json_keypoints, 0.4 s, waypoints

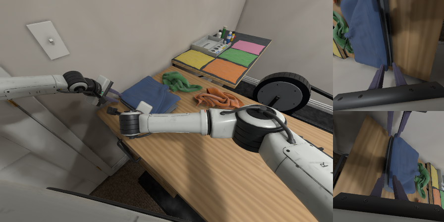R 496 199 873, 67 18 -72, 73 -38 57, 29. L 591 381 874, 59 -7 -80, -73 38 -57, 29. Base. Head 11 49. Camera 146 16 1341, 65 13 -75, 20 -98 0
{"right": {"points": [416.1, 176.6, 959.9, 478.3, 207.9, 859.1, 514.0, 189.4, 887.4]}, "left": {"points": [519.3, 389.5, 969.8, 572.7, 390.0, 859.6, 608.4, 371.4, 887.8]}, "base": [0.0, 0.0, 0.000], "head": [0.199, 0.852]}

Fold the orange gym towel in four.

{"right": {"points": [415.8, 141.5, 1060.3, 446.7, 187.9, 951.2, 486.1, 160.6, 961.8]}, "left": {"points": [528.5, 357.1, 1073.0, 538.5, 370.5, 951.6, 583.2, 353.8, 963.4]}, "base": [-0.1, 0.0, 0.000], "head": [0.197, 0.852]}
